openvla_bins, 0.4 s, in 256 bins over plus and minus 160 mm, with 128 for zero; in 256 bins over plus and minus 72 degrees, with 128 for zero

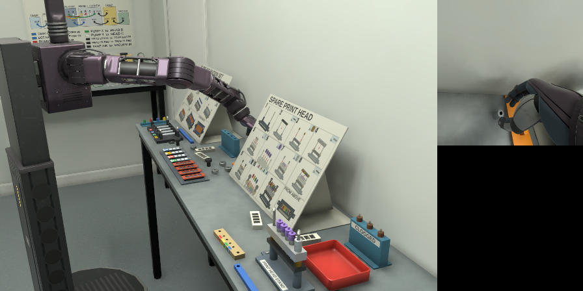R 141 -1 1554, 3 95 32, 93 9 -34, 27, tips 12 19 104, 20 59 105, 6 59 105, -8 34 56, -18 32 50. Base. Camera 559, -3 -94 -33

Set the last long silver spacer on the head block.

128 144 133 128 128 128 85 128 128 128 128 128 128 128 128 128 128 128 128 128 128 128 128 128 128
